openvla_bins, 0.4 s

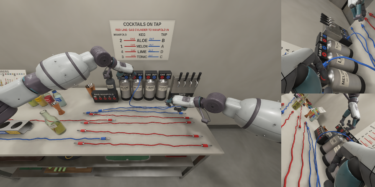R 221 98 661, -16 44 89, -85 -51 10, 11, tips 25 36 133, 26 81 135, 8 54 92. L -100 -110 690, -7 40 91, -95 26 -19, 12, tips 25 -35 134, 26 -80 135, 9 -55 93. Base. Head 0 38. Camera 608, 0 -79 -61

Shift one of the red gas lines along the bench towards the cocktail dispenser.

64 136 125 90 164 139 24 128 128 128 128 128 128 128 128 128 61 150 123 116 107 91 24 128 128 128 128 128 128 128 128 128 128 128 128 128 128
